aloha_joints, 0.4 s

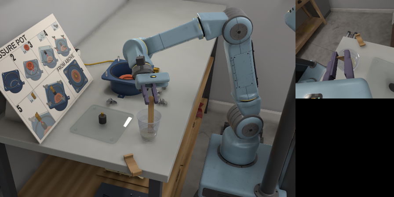R joints -25 10 -3 102 31 106 33, 368 311 141, -44 79 -43, 87 49 1, 17. Torso joints 255. Camera 132 1173 732, 22 -81 -55, -96 -29 3
[-0.429, 0.178, -0.050, 1.778, 0.537, 1.842, 0.578, 0.23, 0.255]

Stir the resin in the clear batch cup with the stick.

[-0.442, 0.185, -0.045, 1.768, 0.552, 1.823, 0.596, 0.01, 0.255]
